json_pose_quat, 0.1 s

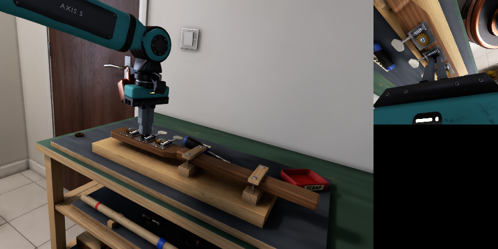R 583 -204 110, 1 0 -100, -94 35 -1, 8. Camera 66 -582 335, 86 42 -30, 47 -88 11
{"arm": {"position": [0.583, -0.204, 0.110], "rotation": [0.002, -0.569, 0.823, -0.003], "gripper": 0.008}}

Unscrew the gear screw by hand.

{"arm": {"rotation": [0.003, -0.811, 0.585, -0.002], "gripper": 0.000}}
